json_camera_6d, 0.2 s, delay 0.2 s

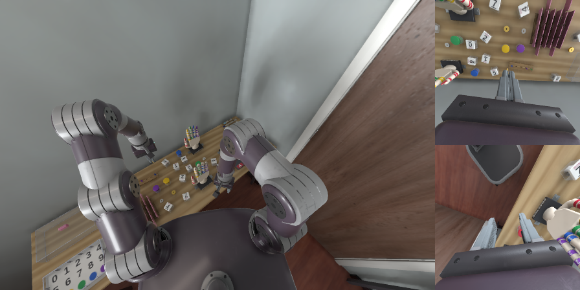R 33 238 796, -1 61 79, -96 -23 17, 49. L -346 73 757, -3 61 79, -85 40 -34, 1. Base. Camera 940, 0 -61 -79
{"right": {"position": [0.033, 0.238, 0.796], "rotation": [-0.283, 0.757, -0.589, -0.959, -0.227, 0.170], "gripper": 0.049}, "left": {"position": [-0.346, 0.073, 0.757], "rotation": [0.522, 0.683, -0.511, -0.853, 0.395, -0.342], "gripper": 0.001}, "base": [0.000, 0.000, 0.000]}

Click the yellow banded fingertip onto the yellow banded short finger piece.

{"right": {"position": [0.034, 0.240, 0.797], "rotation": [-0.277, 0.759, -0.589, -0.961, -0.220, 0.168], "gripper": 0.049}, "left": {"position": [-0.258, 0.059, 0.739], "rotation": [0.960, 0.225, -0.165, -0.279, 0.740, -0.613], "gripper": 0.000}, "base": [0.000, 0.000, 0.000]}
